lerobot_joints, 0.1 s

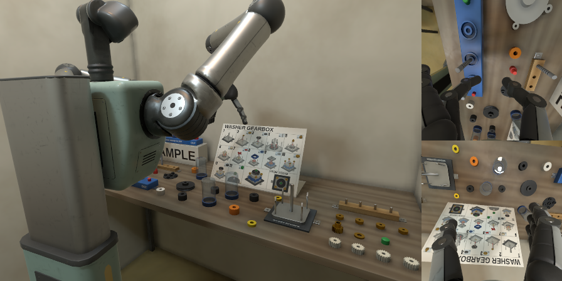R joints 149 34 -128 110 -75 44 65, 473 -217 1144, 0 0 -100, 0 100 0, 126, tips 0 -75 145, 23 74 147, 0 74 147, -23 74 147. L joints 123 43 -125 102 -77 23 -48, 520 292 981, -7 1 -100, 98 -20 -7, 38, tips 0 28 145, 23 -103 129, 0 -27 146, -23 -102 129. Torso joints 701. Base. Camera -473 -539 1291, 90 38 -22, 38 -92 -3
{"right_j1.pos": 149.4, "right_j2.pos": 34.1, "right_j3.pos": -128.5, "right_j4.pos": 110.2, "right_j5.pos": -74.9, "right_j6.pos": 43.6, "right_j7.pos": 65.4, "right_grip.pos": 100, "right_thumb_x.pos": 0.0, "right_thumb_y.pos": -75.3, "right_thumb_z.pos": 145.1, "right_index_x.pos": 23.0, "right_index_y.pos": 73.7, "right_index_z.pos": 146.7, "right_middle_x.pos": 0.0, "right_middle_y.pos": 73.7, "right_middle_z.pos": 146.7, "right_ring_x.pos": -23.0, "right_ring_y.pos": 73.7, "right_ring_z.pos": 146.7, "left_j1.pos": 123.1, "left_j2.pos": 42.9, "left_j3.pos": -125.5, "left_j4.pos": 101.6, "left_j5.pos": -77.0, "left_j6.pos": 23.3, "left_j7.pos": -48.4, "left_grip.pos": 30, "left_thumb_x.pos": 0.0, "left_thumb_y.pos": 28.3, "left_thumb_z.pos": 144.9, "left_index_x.pos": 23.0, "left_index_y.pos": -102.6, "left_index_z.pos": 128.8, "left_middle_x.pos": 0.0, "left_middle_y.pos": -26.9, "left_middle_z.pos": 146.3, "left_ring_x.pos": -23.0, "left_ring_y.pos": -102.4, "left_ring_z.pos": 129.1, "t1.pos": 701.5, "forward.pos": 0.0, "left.pos": 0.0, "turn_left.pos": 0.0}

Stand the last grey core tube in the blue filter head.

{"right_j1.pos": 149.5, "right_j2.pos": 34.2, "right_j3.pos": -128.4, "right_j4.pos": 110.4, "right_j5.pos": -74.9, "right_j6.pos": 43.6, "right_j7.pos": 65.5, "right_grip.pos": 100, "right_thumb_x.pos": 0.0, "right_thumb_y.pos": -75.3, "right_thumb_z.pos": 145.1, "right_index_x.pos": 23.0, "right_index_y.pos": 73.6, "right_index_z.pos": 146.8, "right_middle_x.pos": 0.0, "right_middle_y.pos": 73.6, "right_middle_z.pos": 146.8, "right_ring_x.pos": -23.0, "right_ring_y.pos": 73.6, "right_ring_z.pos": 146.8, "left_j1.pos": 118.9, "left_j2.pos": 35.1, "left_j3.pos": -125.8, "left_j4.pos": 88.8, "left_j5.pos": -76.0, "left_j6.pos": 25.5, "left_j7.pos": -53.5, "left_grip.pos": 30, "left_thumb_x.pos": 0.0, "left_thumb_y.pos": 27.8, "left_thumb_z.pos": 144.9, "left_index_x.pos": 23.0, "left_index_y.pos": -102.3, "left_index_z.pos": 129.1, "left_middle_x.pos": 0.0, "left_middle_y.pos": -27.0, "left_middle_z.pos": 146.2, "left_ring_x.pos": -23.0, "left_ring_y.pos": -102.1, "left_ring_z.pos": 129.2, "t1.pos": 701.5, "forward.pos": 0.0, "left.pos": -0.1, "turn_left.pos": 0.0}
